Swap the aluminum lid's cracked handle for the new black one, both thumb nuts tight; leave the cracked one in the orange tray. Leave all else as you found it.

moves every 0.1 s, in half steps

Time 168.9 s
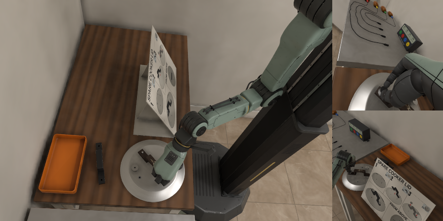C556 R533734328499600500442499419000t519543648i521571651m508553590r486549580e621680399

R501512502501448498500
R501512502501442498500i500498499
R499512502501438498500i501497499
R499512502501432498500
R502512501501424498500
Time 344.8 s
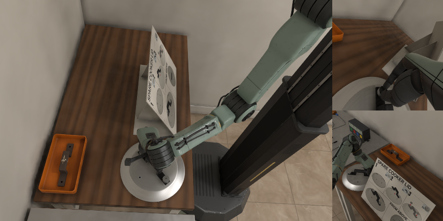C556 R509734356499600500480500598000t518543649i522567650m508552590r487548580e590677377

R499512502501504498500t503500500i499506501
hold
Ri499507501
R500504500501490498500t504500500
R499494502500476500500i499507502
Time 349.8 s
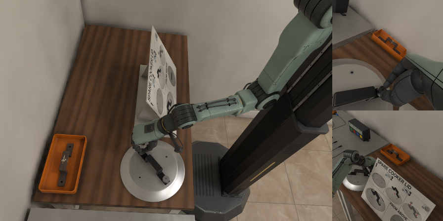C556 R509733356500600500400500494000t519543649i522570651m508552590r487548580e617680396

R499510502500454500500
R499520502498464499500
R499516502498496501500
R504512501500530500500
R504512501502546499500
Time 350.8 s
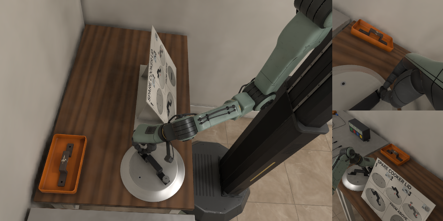C556 R509734356499600499408499540000t519543648i522569650m508552590r487548580e613680394

R502512501502570499500
R502512501502576499500i499503501
R502512501501584496500t501501501
R502512501501588496500
R502512501501588496500i499504502
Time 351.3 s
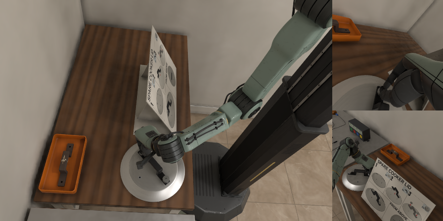C556 R509734356499600500453500588000t520543649i522568650m508552590r487548580e597679382

R502512501501566496500
R501512502502530499500
R501512502t501500500i499505501
R501512502501502498500
Rt501500500i499506501
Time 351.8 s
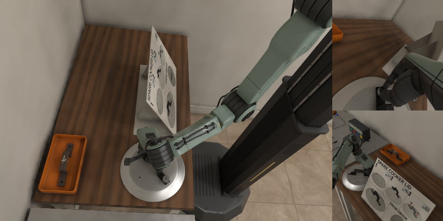C556 R509734356499600500481500598000t520543649i522568650m508552590r487548580e589676377

R501504502501492498500
R499494502501476498500i499507502
R499490502502458501500
R502494501499440502500i500501500
R502496501499430502500t499500500i500496499
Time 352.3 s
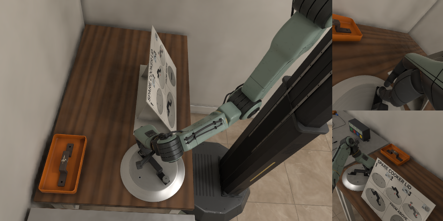C556 R509733356501600500446500584001t520543649i521573651m508552590r487548580e597679382

R501498502499428502500
R500500500499428502500i500497499
R500500500499428502500
R499498502499430502500
R499498502499436504500
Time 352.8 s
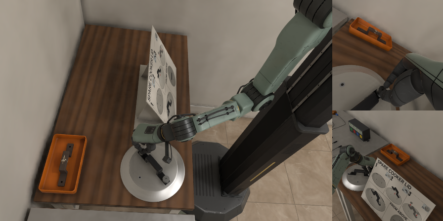C556 R509733356501600500405501531000t519543649i521570650m508552590r487548580e612680393

R500498500499440504500
R500500500498444501500
R500500500498448499500
R500504500499452502500
R499516502499458502500
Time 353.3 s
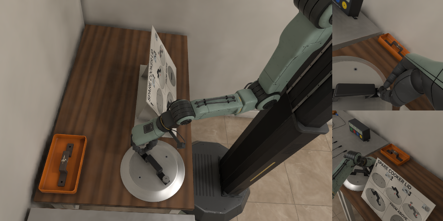C556 R509734356500600500402500481000t519543649i521570650m508552590r487548580e618680396

R501518502
R504512501500514500500
R504512501501540498500
R502512501501550498500
R502512501501552498500
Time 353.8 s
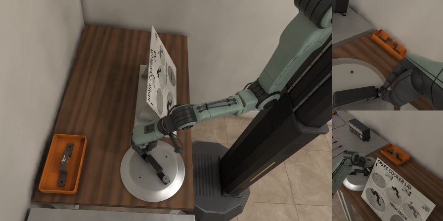C556 R509734356499600499400499503000t518543649i522569650m508552590r487548580e618680396

R501512502501554498500
R501512502501556498500i500502501
R502512501502562499500t501500500
R502512501502568499500
R502512501501572498500
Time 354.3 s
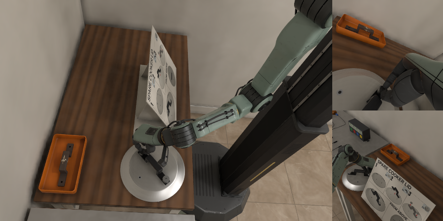C556 R509734356498600499418499557000t519543649i522568650m508552590r487548580e609680392

R499512502501580496500t502500500i499503501
R499512502501586496500
R500512500501588496500i499504501
R500512500503580497500
R500512500502550499500i499505501
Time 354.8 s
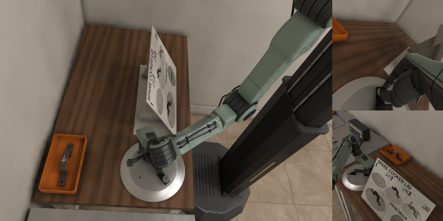C556 R509734356499600500474500596000t519542649i522567650m508552590r487548580e591677378

hold
Rt503501500i499506502
hold
hold
Ri499506502
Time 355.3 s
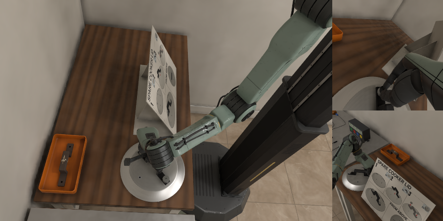C556 R509734356499600500481500598000t520543649i522568650m508552590r487548580e589676377

R501508502501496498500i499507502
R499498502501482498500t502500500
R499492502500464500500
R499492502499446502500t499500500i499506501
R501496502499434502500i500498499
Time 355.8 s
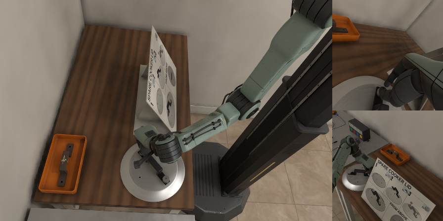C556 R508733356500600500456500590001t521543649i521575652m508552590r487548580e595678381

R502498501499430502500i501495498
R500498500499430502500t499500500
R500498500499430502500
R500504500499436502500
R502514501499448504500
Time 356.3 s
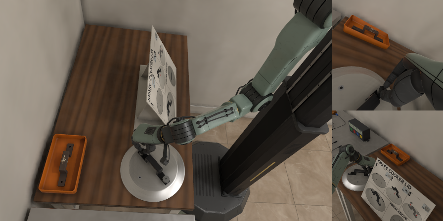C556 R509734356501600500408501539000t520543649i522570650m508552590r487548580e610680392

R501516502499476504500
R501512502499522502500
R502512501500556500500t499500500
R500512500501570498500
R500512500501572498500
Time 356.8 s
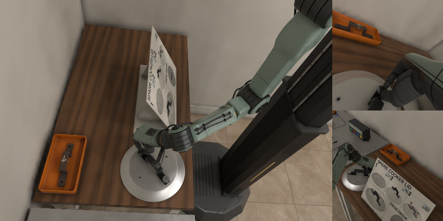C556 R509734356499600499426500567000t518543649i522569650m508552590r487548580e606680390

R502512501501574498500i499501501
R502512501501574498500
R502512501501574496500t502500500
R502512501501564496500i499502501
R502512501503536497500i499503501
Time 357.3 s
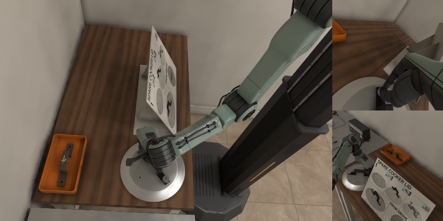C556 R509734356499600500479500598000t519543649i522567650m508552590r487548580e590677378

R502512501t502500500
Ri499504501
Ri499505501
hold
Rt502501500
R502506501500494500500i499505501
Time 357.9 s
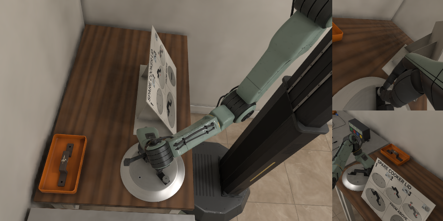C556 R509734356499600501481499598000t519543648i522568650m508552590r487548580e589676377

R501496502500478500500i499506501
R499490502500458500500
R499492502500436500500t499500500i499502500
R502496501500422500500i500497500
R502498501499420502500
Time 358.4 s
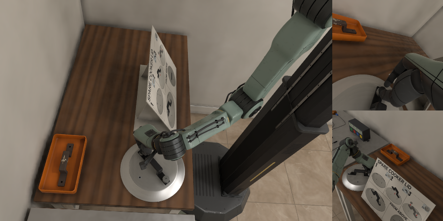C556 R509733356501600500438500578000t520543649i521573651m508552590r487548580e600679385

R500498500499422502500
R500500500499426502500
R500504500498434501500
R501518502497448503500
R503528503499468504500
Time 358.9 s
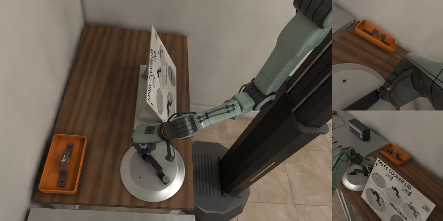C556 R508734356500600500403500525000t520543649i521569651m508552590r487548580e614680395

R504526501500508500500
R504526499499546498500t499499500i500501500
R504526501499564496500
R504526501501572496500
R504524501501578496500
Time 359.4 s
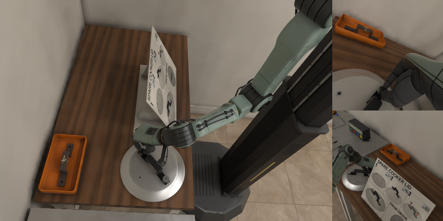C556 R508734356498600499419499558000t517543648i522568650m508552590r487548580e608680390

R506524502501580496500
R504524501502582494500t503499501i499503500
R504524499502584494500t504499501i499503501
R504524501501568496500
R504522501501534496500t507498502i499504502
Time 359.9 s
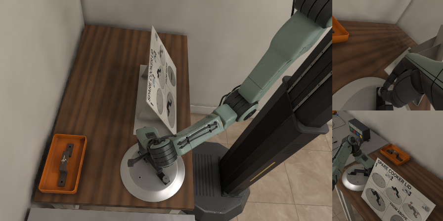C556 R508735356498600500477499597000t516544648i522567649m508552590r487548580e590677378

hold
Rt508498502i499506502
R506524502501502496500t508497501
R504516499501496496500t508497501i498507502
R502500499501480496500t508497501i498508502
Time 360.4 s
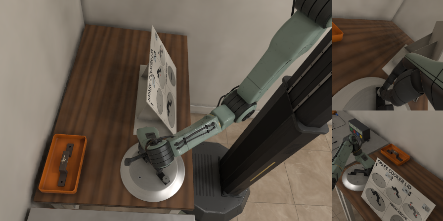C556 R509734356499600500479500598000t519544649i522567650m508552590r487548580e589677377

R500490500501464498500t506496501
R500492500500450500500
R502494501499440502500t496500499i500498499
R504498501499436502500t495502499i501496499
R500500500499438502500t495502499
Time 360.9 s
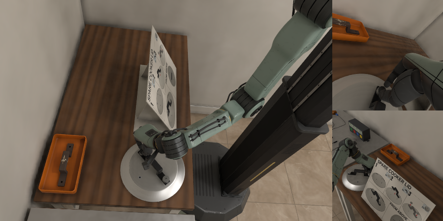C556 R509733356500600500435500576001t522542649i521572651m508552590r487548580e601680386

R498500499499438502500
R500508500499442502500i500499500
R501524502499454502500
R503528503498482501500
R504524501498526499500i500501500
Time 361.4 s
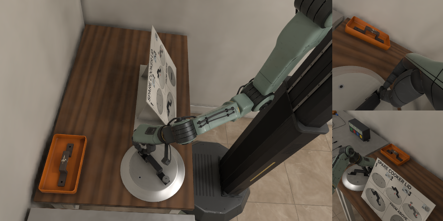C556 R509734356499600500409499542000t520543649i522569650m508552590r487548580e611680393

R504524501501560498500
R502526501501576496500
R504524501501584496500
R506524502499588496500t505500501i499503501
R508524502499588496500t506499501
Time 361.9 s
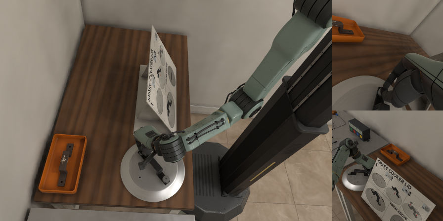C556 R508735356497600499456499590000t515544648i522567649m508552590r487548580e596678382

R508522502502560494500t506499501
R508522502504526495500t507498501i498504502
Rt508498501i498505502
Rt509498501
Rt508497501i497507501
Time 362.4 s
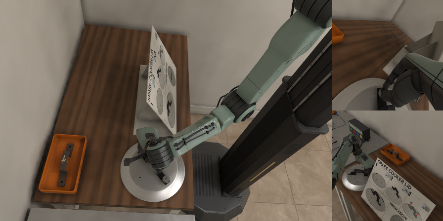C556 R508734356498600501480499598000t517544648i522567650m508552590r487548580e589676377

R508496500t507493501i496512501
R510462501499502496500t508489501i496517501
R512434487499488496500t502486500i497513500
R522430473502472494500t496489499i499508499
R534454460505458491500t494491499i499506499
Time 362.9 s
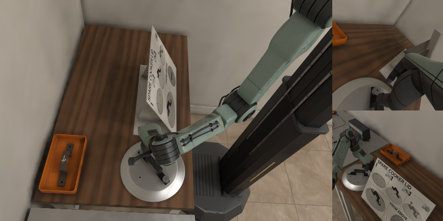C556 R511723353501600501470500595019t524530649i520584650m508552590r487548580e591677377

R543482450505448489500t496491500i500507500
R538504450506450491500t498490500i500509500
R532514459504460493500t499489500i500510500
R519512476502476494500t500489500i500511500
Rt500489500i500511500
